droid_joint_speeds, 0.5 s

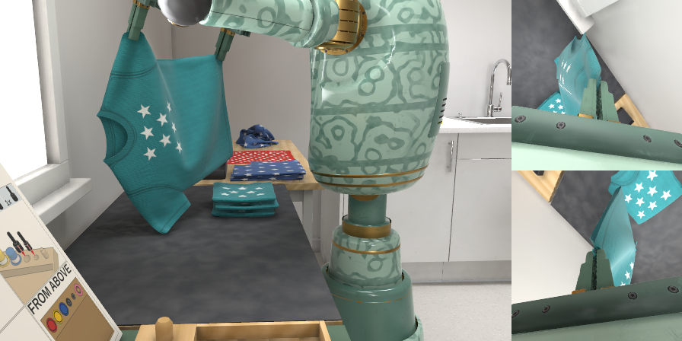R joints 105 7 -74 105 134 -137 66, 407 25 1235, 38 -1 -92, -91 15 -38, 3. L joints 97 58 -59 109 134 -133 -19, 478 309 1274, 41 -1 -91, 83 -42 37, 4. Torso joints 404. Base. Camera -193 1213 1180, 38 -90 -20, -92 -38 -1

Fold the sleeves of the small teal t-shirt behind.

[-0.12, 0.30, 0.11, 0.16, -0.15, -0.07, -0.39, 1.00, 0.15, -0.03, -0.10, 0.19, -0.03, 0.07, 0.52, 0.99, 0.001, 0.000, 0.000, 0.000]
